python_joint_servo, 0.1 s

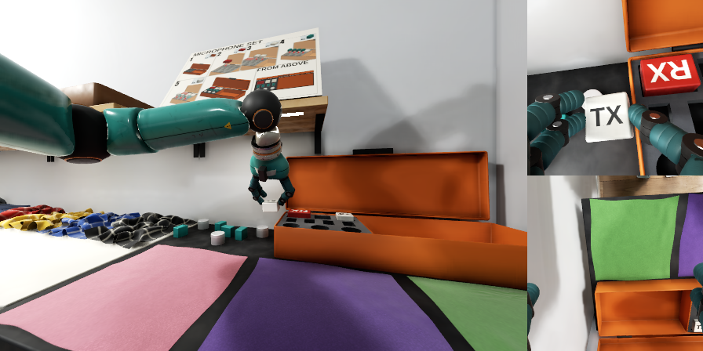R joints 159 -5 90 107 53 108 13, 394 -318 341, 0 0 -100, 0 100 0, 126, tips 0 -75 146, 12 74 147, -12 74 147. L joints 100 55 -58 110 -135 90 -27, 633 118 120, 67 4 -74, -12 -98 -16, 35, tips 0 20 147, 12 -34 147, -12 -32 150. Torso joints 348. Base. Head 15 0. Camera 177 23 181, 97 26 0, 26 -97 0
right.servo_j([2.784, -0.091, 1.570, 1.860, 0.917, 1.892, 0.233])
right.gripper.move(0.126)
right.move_thumb(0.000, -0.075, 0.146)
right.move_index(0.012, 0.074, 0.147)
right.move_middle(-0.012, 0.074, 0.147)
left.servo_j([1.744, 0.955, -1.011, 1.923, -2.356, 1.577, -0.480])
left.gripper.move(0.035)
left.move_thumb(0.000, 0.020, 0.147)
left.move_index(0.012, -0.034, 0.147)
left.move_middle(-0.012, -0.032, 0.150)
torso.move(0.348)
base.move(0.000, 0.000, 0.000)
head.move(0.262, 0.000)

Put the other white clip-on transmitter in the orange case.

left.servo_j([1.778, 0.873, -1.028, 1.891, -2.360, 1.605, -0.467])
left.gripper.move(0.020)
left.move_thumb(0.000, 0.013, 0.146)
left.move_index(0.012, -0.033, 0.146)
left.move_middle(-0.012, -0.022, 0.148)
head.move(0.264, 0.002)
